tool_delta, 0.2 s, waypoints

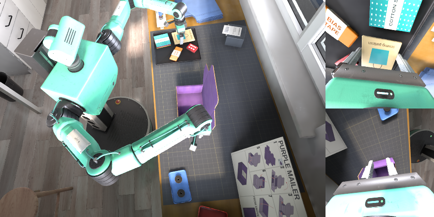R 72 880 273, -1 100 1, -100 -1 6, 38. L 31 1071 1036, -1 100 0, -20 0 98, 105. Base. Camera 1101, -7 90 42, 100 8 0

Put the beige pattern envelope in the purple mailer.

R500500500 L502485470500500506497 B500500500
